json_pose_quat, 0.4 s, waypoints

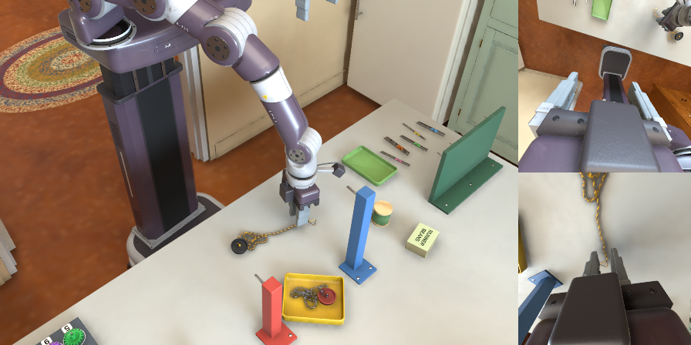R 508 -46 37, 0 -1 -100, -93 37 0, 23. L 342 191 429, 0 0 -100, 0 -100 0, 94. Camera 1039 -715 1034, -50 50 -71, 72 69 -1
{"right": {"position": [0.508, -0.046, 0.037], "rotation": [0.004, 0.559, -0.829, 0.005], "gripper": 0.023}, "left": {"position": [0.342, 0.191, 0.429], "rotation": [0.000, 1.000, 0.000, -0.001], "gripper": 0.094}}

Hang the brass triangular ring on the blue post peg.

{"right": {"position": [0.507, -0.052, 0.008], "rotation": [-0.002, 0.560, -0.829, 0.003]}}
